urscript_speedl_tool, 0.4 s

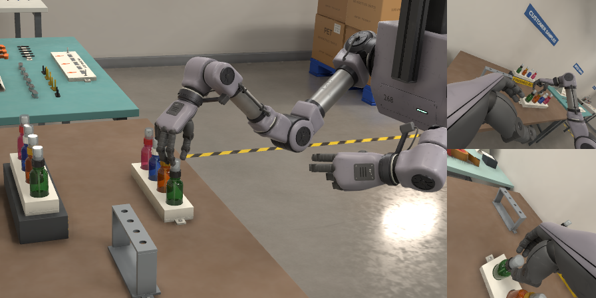R -81 633 1631, 0 100 0, -62 0 -78, 30, tips 15 24 124, 22 68 126, 5 69 125, -11 40 66, -27 37 60. L 263 536 1406, -25 34 90, 96 0 27, 63, tips 15 -8 125, 24 -86 125, 5 -86 126, -11 -40 66, -27 -38 59. Base. Camera 787, 2 35 94, 100 -5 0

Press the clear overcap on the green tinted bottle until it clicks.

speedl(in_tool([0.000, -0.002, 0.016, 0.00, 0.00, 0.00]), a=5) # right
rq_move(211) # right
set_thumb([0.000, 0.007, 0.000]) # right
set_index([-0.004, -0.017, 0.000]) # right
set_middle([0.000, -0.013, 0.000]) # right
set_ring([0.000, 0.000, 0.000]) # right
set_little([0.000, 0.000, 0.000]) # right
speedl(in_tool([0.000, 0.000, 0.000, 0.00, 0.00, 0.00]), a=5) # left
rq_move(88) # left
set_thumb([0.000, 0.000, 0.000]) # left
set_index([0.000, 0.000, 0.000]) # left
set_middle([0.000, 0.000, 0.000]) # left
set_ring([0.000, 0.000, 0.000]) # left
set_little([0.000, 0.000, 0.000]) # left
set_base([0.000, 0.000, 0.000])
